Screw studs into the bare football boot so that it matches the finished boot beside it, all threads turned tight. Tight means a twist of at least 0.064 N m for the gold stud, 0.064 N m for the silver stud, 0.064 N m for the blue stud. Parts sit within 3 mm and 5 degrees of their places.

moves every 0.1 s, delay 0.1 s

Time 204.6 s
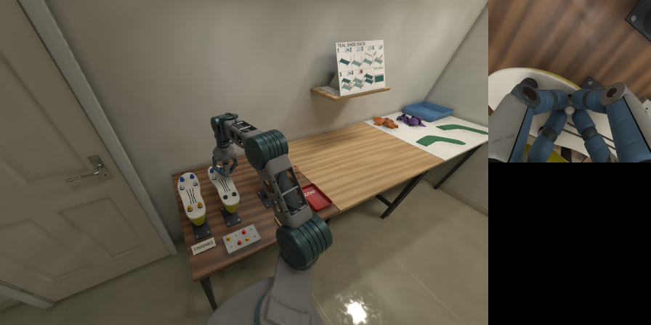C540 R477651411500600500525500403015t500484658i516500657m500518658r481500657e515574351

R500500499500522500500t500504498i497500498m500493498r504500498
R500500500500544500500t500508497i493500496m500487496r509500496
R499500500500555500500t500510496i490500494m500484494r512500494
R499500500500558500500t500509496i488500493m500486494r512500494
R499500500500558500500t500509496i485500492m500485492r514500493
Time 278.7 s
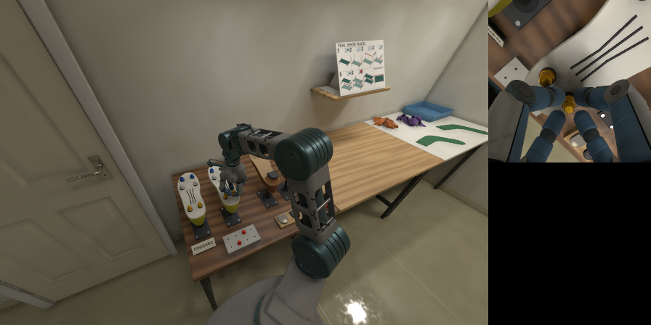C540 R489649380500600500579500561022t500480658i520500657m500521658r480500657e532560327

R500500500500442500500
R500500500500443500500
R500500500500443500500
R500500500500442500500
R500500500500442500500
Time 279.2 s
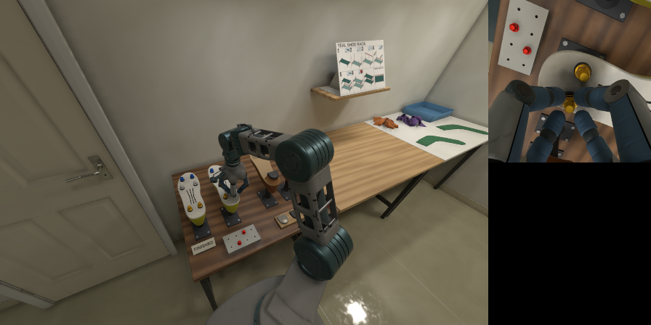C540 R489649380500600500488500599022t500480658i520500657m500521658r480500657e533561327

R500500500500443500500e502505500
R500500500500443500500
R500500500500442500500
R499500500500442500500
R500500500500442500500
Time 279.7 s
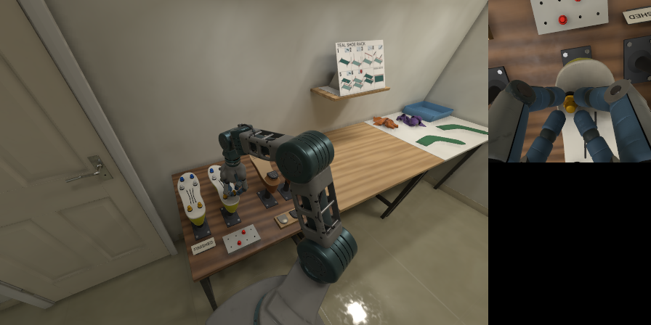C540 R489649380500600500408500540022t500480658i520500657m500521658r480500657e533562327

R501499500500442500500
R500500500501443500500
R499500500501443500500
R500500499500442499500
R500501500500442499500
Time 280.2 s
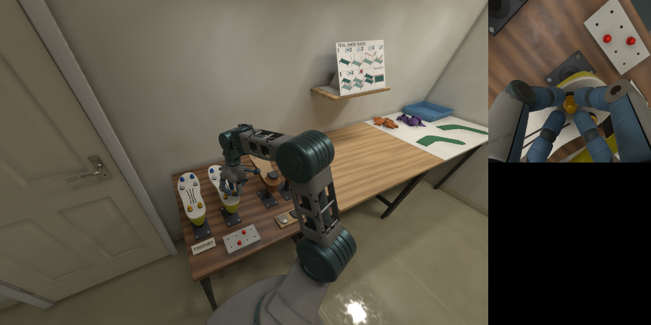C540 R489649380499600500419500442022t500480658i520500657m500521658r480500657e533561327

R500502500500443500500e501504500
R500502500500443500500
R501502500500442500500
R499502500500442500500
R500502500500454500500t500506500i496500501m500494500r505500500
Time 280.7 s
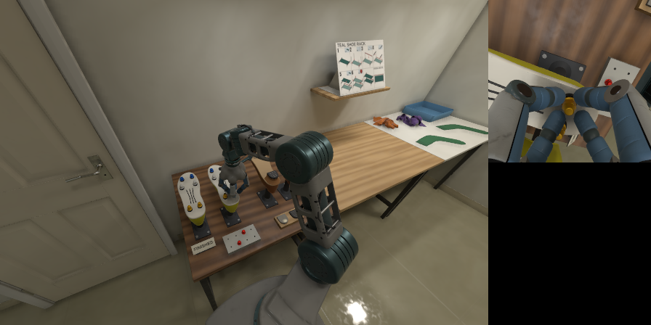C540 R489650380500600500509500400022t500480658i520500657m500521658r480500657e533562328

R500500500501475501500
R500500500500491501500t500506499i496500500m500494499r505500500
R500500500500497500500t500505500i494500500m500499500r501500500
R500500500500511500500t500504498i495500498m500494497r505500498
R500500500500534500500t500508496i490500495m500487494r512500494
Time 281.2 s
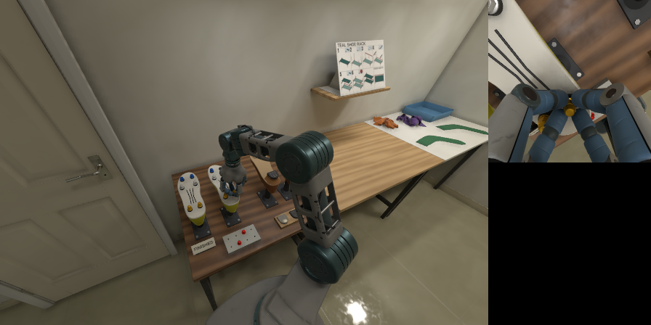C540 R489650380500600500551500414013t500485658i516500658m500517658r483500658e533562327

R500500500500551500500t500511493i484500490m500480489r518500490
R500500500500557500500t500512493i483500490m500480489r519500489
R500500500500558500500r518500490e501503500
R500499500500558500500t500511494
R500499500500558500500
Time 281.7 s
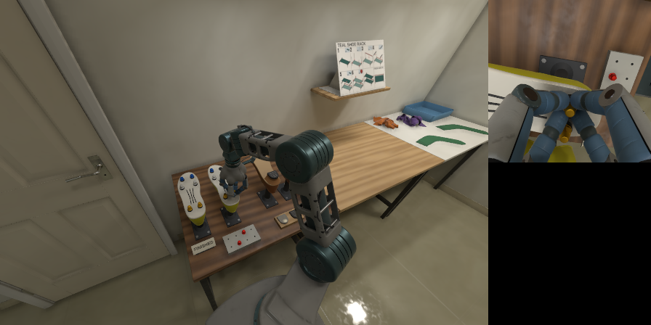C540 R489651380500600500471500404010t500487657i514500657m500516658r485500657e533562327

R500500500500558500500
R500499500500557500500
R500499500500557500500
R499500501500558500500
R499499501500558500500
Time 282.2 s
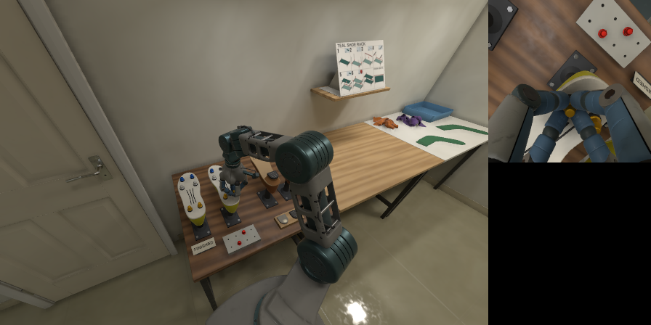C540 R489651380500600500403500475010t500487657i514500657m500516658r485500657e533562327

R500499501500558500500e501503500
R500500501500558500500
R500499501500558501500
R500500501500558501500
R500499501500558500500
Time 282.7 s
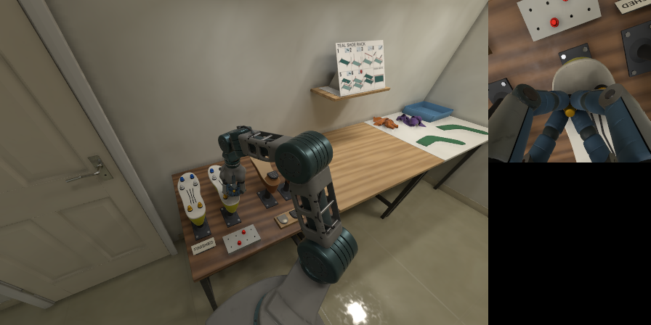C540 R489651380500600500430500571010t500486657i514500657m500515658r485500657e533562328

R500499502500558500500
R500500502500558500500
R501499501500558500500
R501499501500558500500
R501500501500558500500
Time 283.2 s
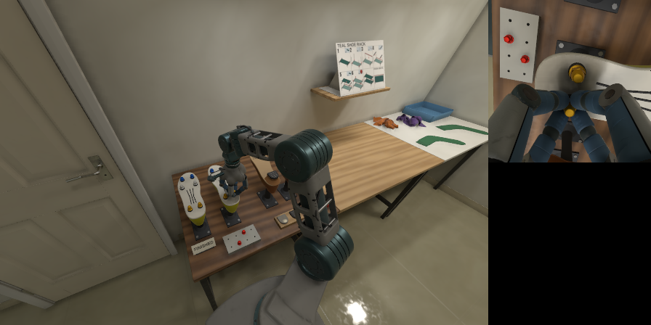C540 R489651380500600500525500597010t500486657i514500657m500515658r485500657e532561328

R501499501500558500500e501502500
R501499501500558500500
R501499501500558500500
R501500501500558500500
R501499501500558500500
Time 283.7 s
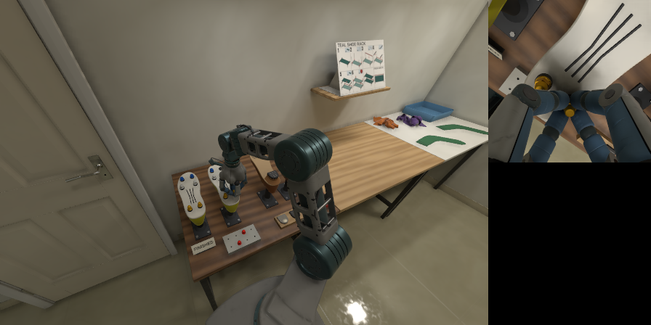C540 R489651380500600500596500527010t500486657i514500657m500515658r485500657e532561328

R501499500500558500500
R501499500500546500500t500506497i492500495m500490495r509500495
R501499500500525500500t500501500i499500500m500500499r499500500
Rt500498500i502500500m500502500r498500500
R501500500500502500500t500496500i504500500m500504500r496500500
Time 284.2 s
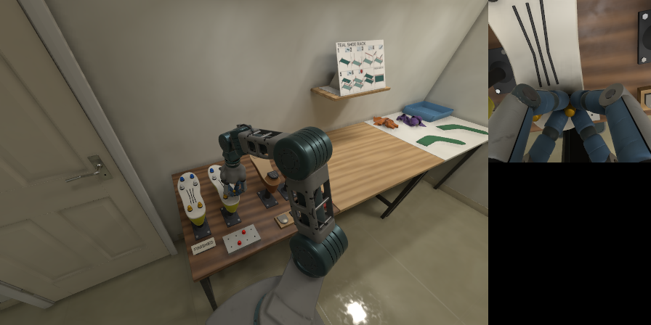C540 R489651380500600500585500447011t500486657i515500657m500516658r484500657e532560328

Ri504500500
R500500500t500497500i503500500
Rt500498500
R500500500500496500500t500498500i501500500
R500499500500476500500i501500500e503502499
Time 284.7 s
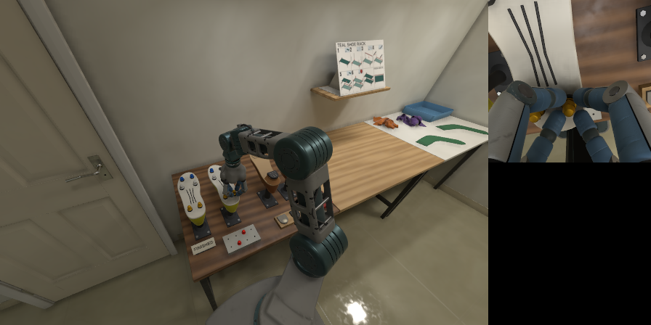C540 R489651380500600500584500445020t500481657i519500657m500520658r480500657e532560328

R500498500500456500500
R500498499501445500500
R499498500501443500500
R500498500500442500500
R500498500500442500500
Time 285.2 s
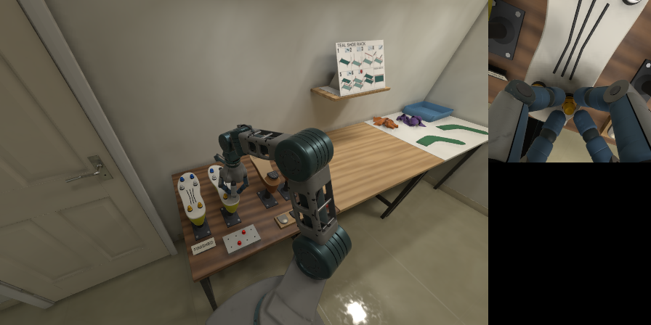C540 R489650380500600500599500515021t500480657i520500657m500520658r480500657e533560327

R500499500500442500500
R500499500500442499500e501505500
R500500500500442499500
R501500500500443500500
R500500500500443500500
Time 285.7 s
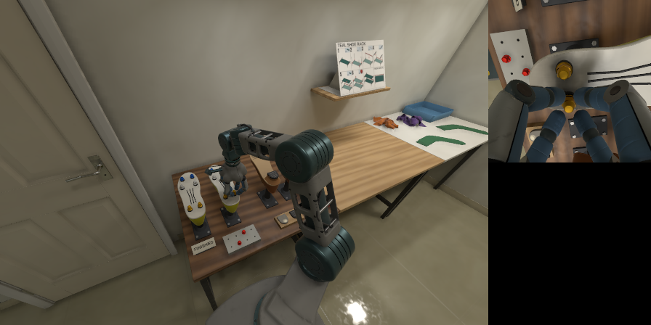C540 R489649380500600500537500593021t500480657i520500657m500520658r480500657e533561327

R500500500500442500500
R500500500500442500500
R500500500500443500500
R500500500500443500500
R500500500500442500500
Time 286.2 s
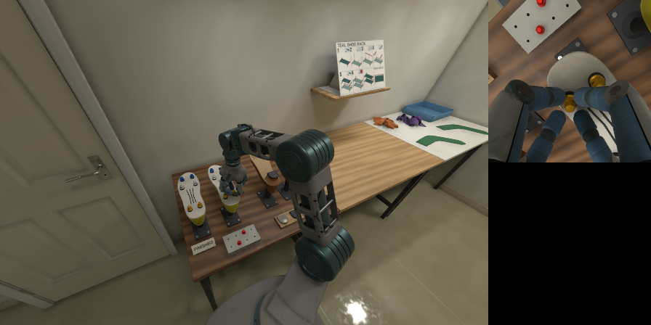C540 R489649380500600500439500579021t500480657i520500657m500520658r480500657e533561327

R500500500500442500500
R500500500500442499500
R500500500500443499500e501504499
R499500500500443500500
R500500499500442500500
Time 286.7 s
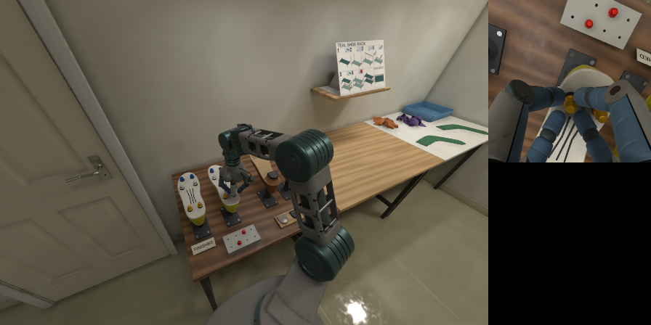C540 R489650380500600500401500488021t500480657i520500657m500520658r480500657e533562327

R499500500501442500500
R500501500500442500500
R501501500500443500500
R501502500500443500500
R500502500500442500500
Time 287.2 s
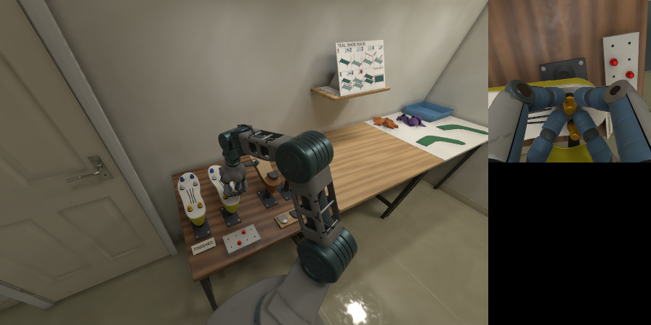C540 R489650380500600500459500409021t500480657i520500657m500520658r480500657e533562327

R500502500500442500500
R500502500500446500500t500505500i495500500m500494500r505500500e501503499
R500501500500464500500
R500500500500484500500t500505500i495500500m500494500r505500500
R500500500500495500500t500501500i495500500m500497500r501500500
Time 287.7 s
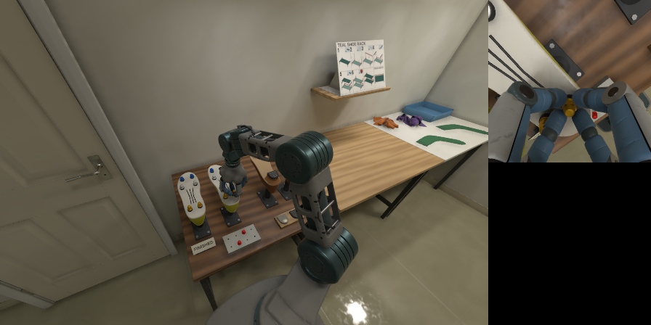C540 R489650380500600500548500412014t500483658i517500657m500517658r482500658e533562328

R500500500500502500500t500503498i497500498m500495497r505500497
R500500500500522500500t500507496i491500494m500488493r511500494
R500500500500544500500t500509496i488500493m500485492r514500493
R500499500501556500500t500509496i488500493m500485492r514500493
R500499500501558500500t500509495i487500493m500484491r515500492
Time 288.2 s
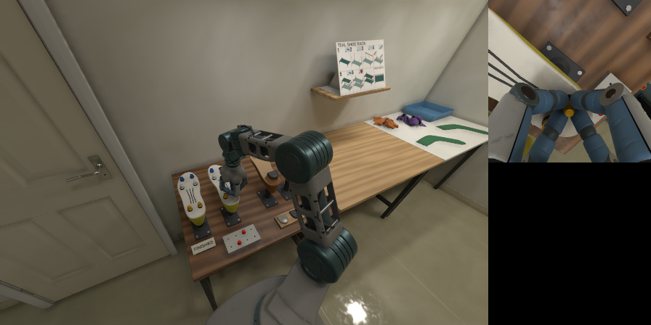C540 R489651380500600500524500403011t500485657i514500656m500515658r484500657e533562327

R500499501500558500500t500510495i485500492m500482490r517500491e501501500
R500499501500558500500t500511494i484500491m500481489
R500499501500558500500
R500499501500558500500
R500499501500558500500
